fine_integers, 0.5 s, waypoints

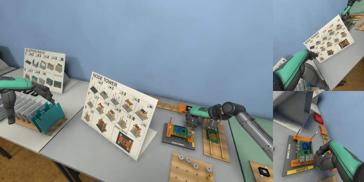R 565 -236 74, 5 4 -100, 72 69 7, 7, tips 15 35 125, 24 56 126, 7 59 126, -10 42 58, -22 41 52. L 383 372 313, 0 0 -100, -88 48 0, 96, tips 15 12 123, 21 -106 124, 4 -106 125, -13 -107 122, -28 -104 102. Base. Head 5 34. Camera 107 8 611, 80 7 -59, 9 -100 0
56510,-23597,7375,12166,28577,890,722,1547,3524,12476,2353,5618,12557,676,5873,12575,-971,4201,5776,-2160,4131,5234,38307,37192,31332,16094,-26980,-18,9600,1513,1200,12309,2106,-10567,12423,400,-10621,12530,-1250,-10689,12154,-2811,-10440,10220,0,0,0,852,5954

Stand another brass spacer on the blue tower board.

56510,-23607,7385,12168,28576,889,2356,1540,2754,12482,2373,6599,12552,677,6645,12580,-965,4160,6318,-2165,3907,5751,38306,37192,31335,16094,-26981,-17,9600,1513,1200,12309,2106,-10567,12423,401,-10621,12530,-1250,-10690,12154,-2811,-10440,10220,-11,1,1,852,5954
